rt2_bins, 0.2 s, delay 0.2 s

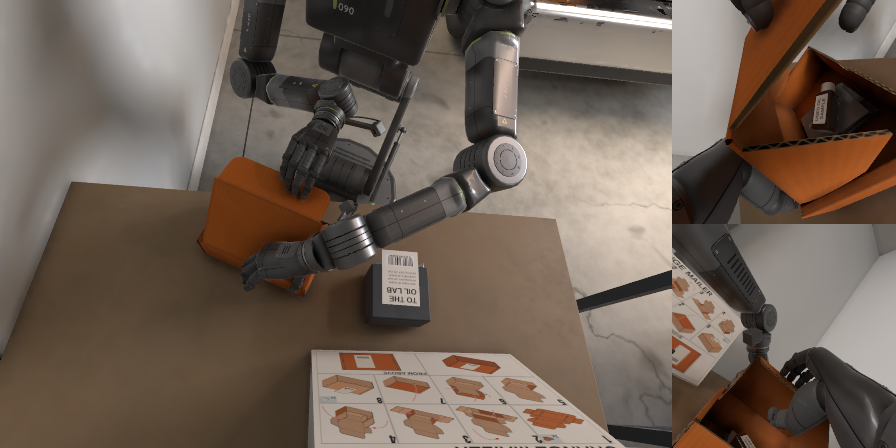R 463 46 966, 83 0 -55, 55 10 83, 48, tips 15 18 125, 21 82 125, 4 81 125, -13 77 121, -27 78 109. L 624 62 875, 33 0 -94, -9 100 -3, 57, tips 13 -11 124, 20 -83 125, 4 -84 125, -12 -85 122, -28 -87 110. Base. Camera 781 181 1570, -42 -8 -90, -39 91 10

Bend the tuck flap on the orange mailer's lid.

0 130 130 153 129 156 129 137 128 128 128 128 128 128 128 126 128 128 128 128 128 128 128 128 128 128 128 128 128 100 128 128 128 128 128 128 128 128 128 128 128 128 128 128 128 128 128 128
